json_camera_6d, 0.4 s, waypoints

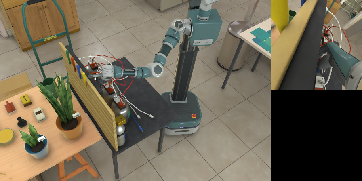R -237 -23 1751, -10 76 64, -37 -62 69, 10, tips 14 33 125, 25 57 126, 6 58 126, -10 43 56, -22 42 51. Base. Camera 2334, 1 -64 -77
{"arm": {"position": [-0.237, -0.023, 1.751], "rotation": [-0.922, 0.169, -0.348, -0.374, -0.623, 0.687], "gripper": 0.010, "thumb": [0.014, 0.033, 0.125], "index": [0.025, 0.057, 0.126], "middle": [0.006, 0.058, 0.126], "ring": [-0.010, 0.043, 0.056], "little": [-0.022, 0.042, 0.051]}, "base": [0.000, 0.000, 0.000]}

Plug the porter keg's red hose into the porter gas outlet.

{"arm": {"position": [-0.241, -0.020, 1.749], "rotation": [-0.918, 0.178, -0.354, -0.384, -0.622, 0.683], "gripper": 0.000, "thumb": [0.017, 0.052, 0.119], "index": [0.022, 0.048, 0.123], "middle": [0.006, 0.049, 0.122], "ring": [-0.010, 0.043, 0.055], "little": [-0.021, 0.041, 0.051]}, "base": [0.000, 0.000, -0.001]}
